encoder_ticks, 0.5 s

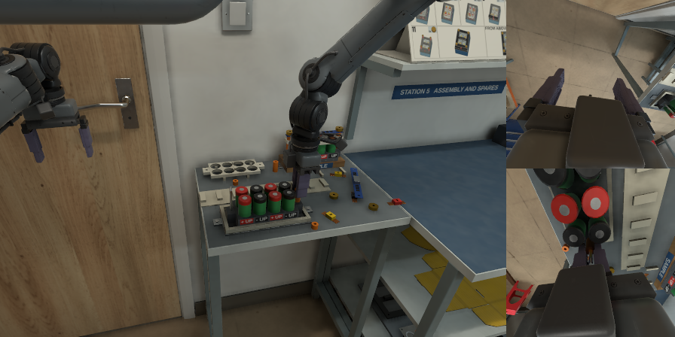R joints 58 72 -114 108 -39 -24 31, 263 -399 72, 0 0 -100, 100 -6 0, 16. L joints 1 -2 -13 106 -5 -107 18, 418 146 174, 0 0 -100, 0 -100 0, 94. Torso joints 582. Base. Camera -325 -77 507, 83 -27 -49, -30 -95 2
2713,2870,754,3279,1600,1779,2395,16,2055,2030,1901,3255,1993,830,2248,94,582,0,0,2048

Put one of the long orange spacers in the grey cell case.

2707,2865,753,3271,1610,1780,2391,31,2055,2030,1901,3255,1993,830,2247,94,582,0,0,2048
